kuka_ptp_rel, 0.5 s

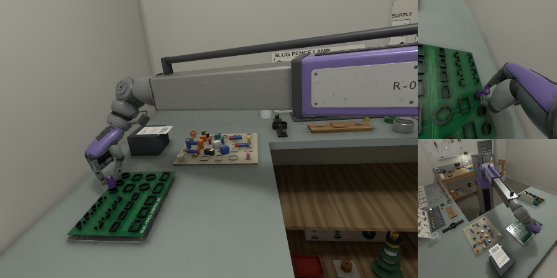R joints 7 87 292 35 -73 -72, 861 4 59, 0 0 -100, 53 85 0, 0, tips 15 36 121, 16 63 122, 7 32 71, -8 29 64, -17 31 56. Torso joints 649. Base. Camera 380 432 376, 37 -85 -38, -93 -36 -10

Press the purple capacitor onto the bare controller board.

PTP_REL {A1 0.94, A2 -0.99, A3 -6.9, A4 4.20, A5 1.69, A6 -2.88}
